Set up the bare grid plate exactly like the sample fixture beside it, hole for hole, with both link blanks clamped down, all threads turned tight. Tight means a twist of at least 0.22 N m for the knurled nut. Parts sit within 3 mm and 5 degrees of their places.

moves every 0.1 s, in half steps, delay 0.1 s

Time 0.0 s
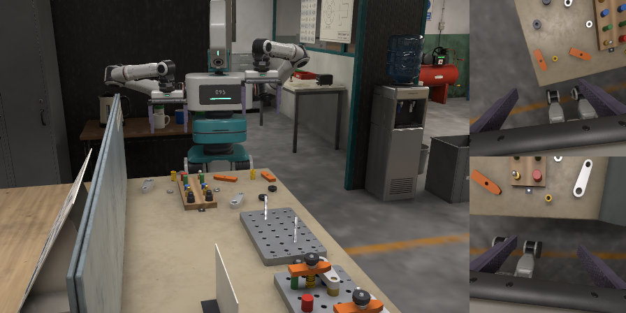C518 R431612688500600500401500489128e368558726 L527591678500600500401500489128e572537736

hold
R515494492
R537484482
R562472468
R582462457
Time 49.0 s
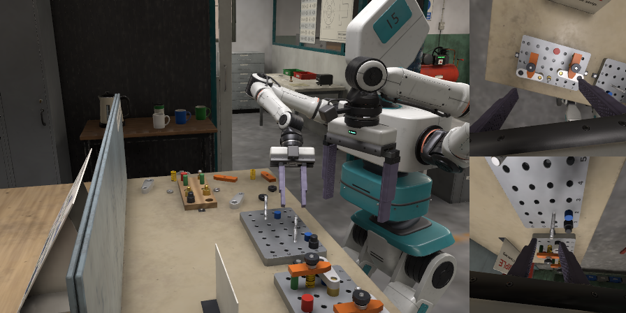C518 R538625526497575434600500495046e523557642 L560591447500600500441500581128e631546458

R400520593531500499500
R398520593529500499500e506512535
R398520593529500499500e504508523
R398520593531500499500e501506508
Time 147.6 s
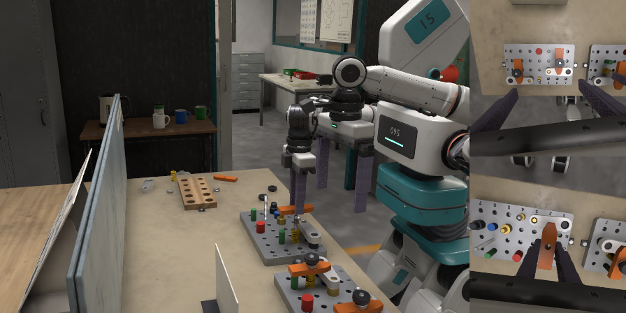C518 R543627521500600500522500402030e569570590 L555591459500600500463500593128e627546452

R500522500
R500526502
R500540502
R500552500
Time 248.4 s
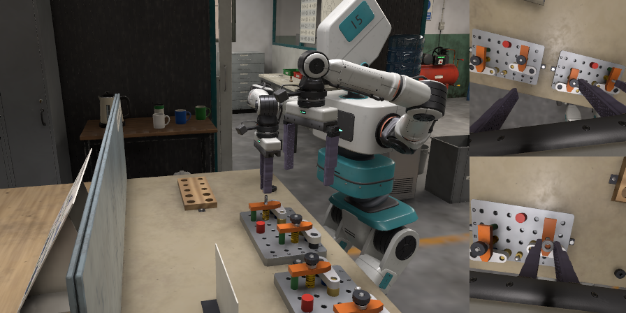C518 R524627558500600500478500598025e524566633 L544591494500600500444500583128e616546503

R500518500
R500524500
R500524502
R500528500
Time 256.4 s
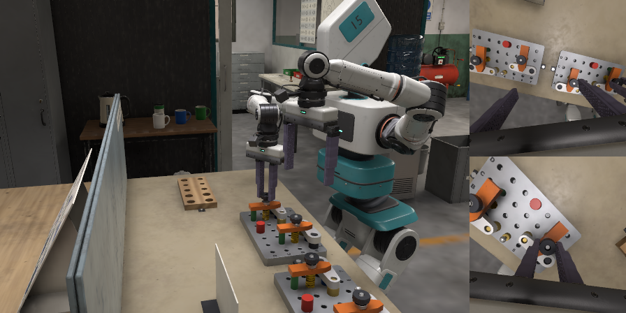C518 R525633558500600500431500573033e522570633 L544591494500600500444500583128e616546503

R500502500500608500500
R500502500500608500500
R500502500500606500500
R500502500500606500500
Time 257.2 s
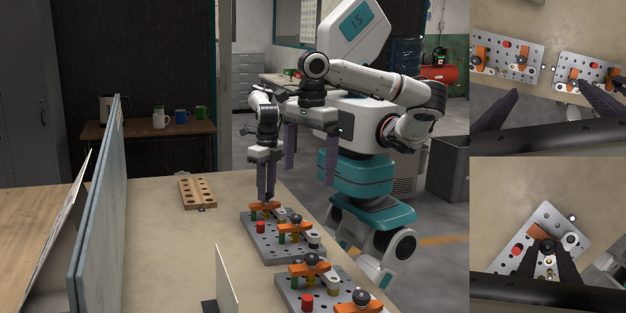C518 R525633558500600500577500564033e523566633 L544591494500600500444500583128e616546503

R498502500500606500500e507484497
R498502500500606500500
R498502500500606500500
R498502500500606500500
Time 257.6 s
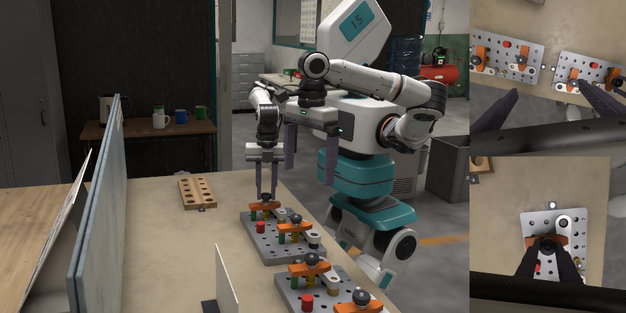C518 R525633558500600500599500489033e525563633 L545591494500600500444500583128e616546503

R498502500500606500500
R498502500500608500500
R498502500500608500500
R498502500500606500500
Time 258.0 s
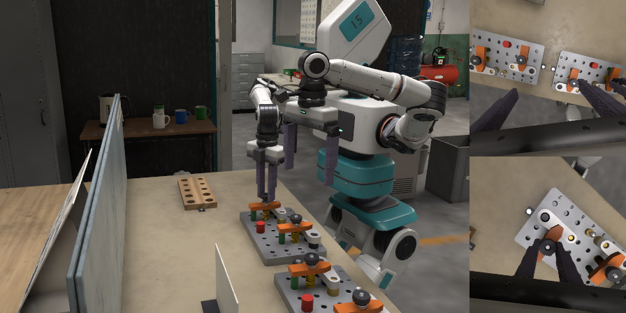C518 R525633558500600500560500420033e526560633 L545591494500600500444500583128e616546503

R498502500500606500500
R498500500500606500500e513478496
R498500500500606500500
R498500500500606500500
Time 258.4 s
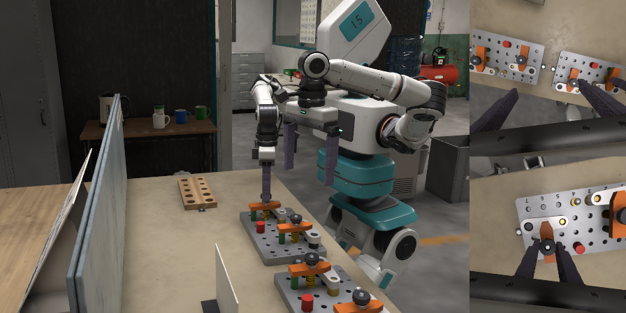C518 R525633558501600500483500401033e528557632 L544591494500600500444500583128e616546503

R498500500500606500500
R498500500500606500500
R498500500500606500500
R498500500500598500500
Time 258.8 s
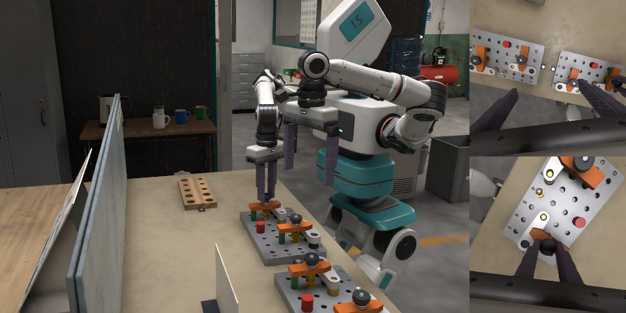C518 R525633558500600499417500445033e530553632 L544591494500600500444500583128e616546503

R498500500500562500500
hold
hold
hold
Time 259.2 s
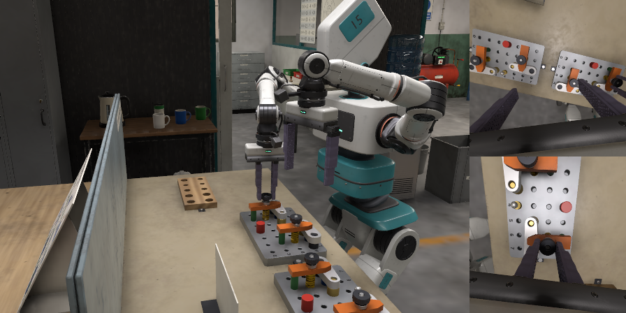C518 R525633558500600499401500489033e532551632 L544591494500600500444500583128e616546503

R498500500500500500510
hold
hold
hold
hold
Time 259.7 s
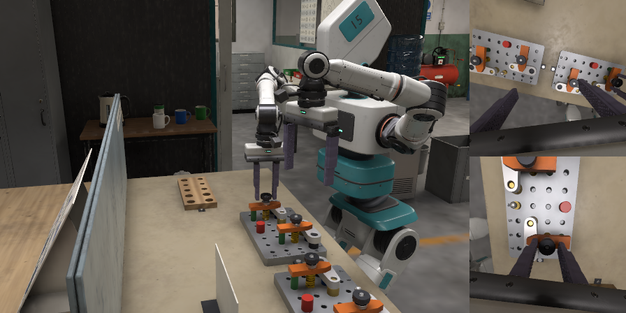C518 R524633558500600499401500489043e532551632 L544591494500600500444500583128e616546503

hold
R502500500500474500500
R502500500500428500500
R500500500500396500500
R500500500500388500500
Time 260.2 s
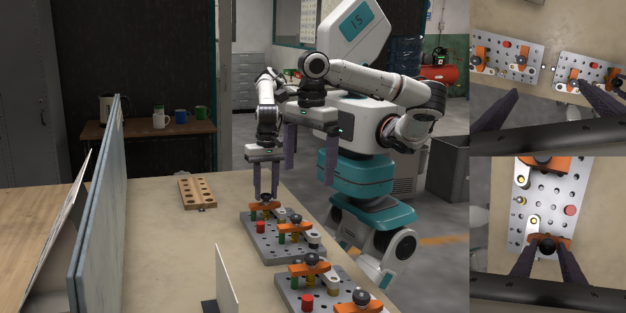C518 R525633558500600499407500464043e531552632 L544591494500600500444500583128e616546503

R500500500500386500500
R500500500500386500500
R500502500500388500500
R500502500500388500500
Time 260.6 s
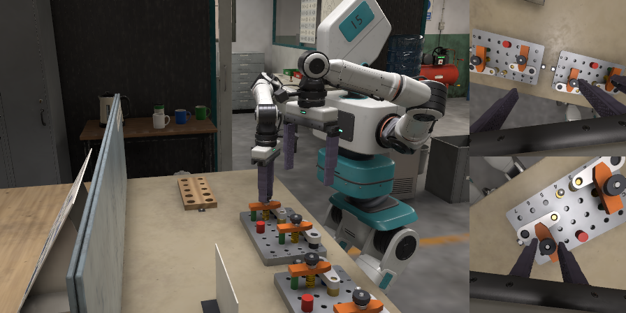C518 R524633558501600500467500406043e528557632 L544591494500600500444500583128e616546503

R500500500500386502500
R500500500500386500500
R500500500500386500500
R500500500500386500500
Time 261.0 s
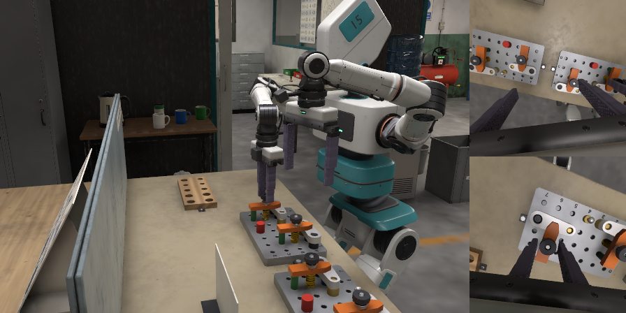C518 R524633558500600500551500414043e526561632 L544591494500600500444500583128e616546503

R500500500500388500500
R500500500500388500500
R500500500500386500500e498504502
R500500500500386500500
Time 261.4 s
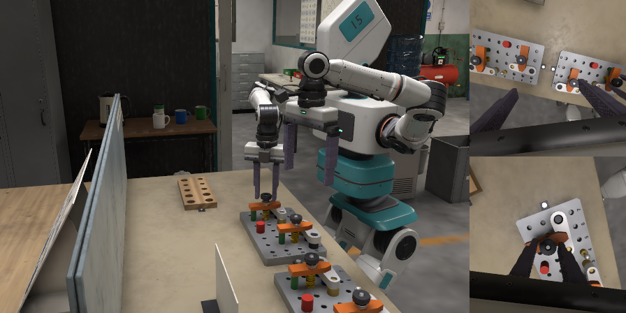C518 R524633558500600501599500483043e524564633 L544591494500600500444500583128e616546503

R500500500500386500500
R500500500500386498500
R500500500500388500500
R500500500500388500500
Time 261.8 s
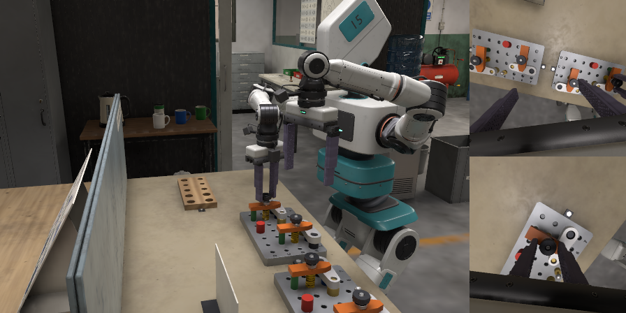C518 R524633558500600500576500565043e524566633 L544591494500600500444500583128e616546503

R500500500500386500500
R500502500500386500500
R500500500500386500500
R500500500500388500500
